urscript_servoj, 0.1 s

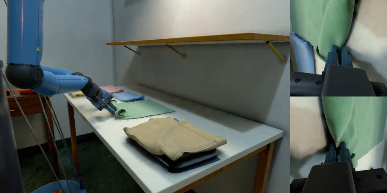R joints -42 -20 101 -34 -53 -34, 392 -66 23, 67 0 -74, 74 0 67, 11. L joints -34 -21 102 -24 -44 -52, 402 79 23, 66 -9 -75, -74 10 -67, 11. Torso joints 746. Base. Camera 16 -956 350, 52 82 -25, 84 -54 0
servoj([-0.7379, -0.3444, 1.7585, -0.5950, -0.9188, -0.5865]) # right
rq_move(225) # right
servoj([-0.5877, -0.3727, 1.7788, -0.4259, -0.7749, -0.9143]) # left
rq_move(224) # left
set_torso([0.746])
set_base([0.000, 0.000, 0.0000])

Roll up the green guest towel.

servoj([-0.7573, -0.3491, 1.7339, -0.6673, -0.8851, -0.5170]) # right
rq_move(232) # right
servoj([-0.5980, -0.3822, 1.7561, -0.4921, -0.7126, -0.8467]) # left
rq_move(230) # left
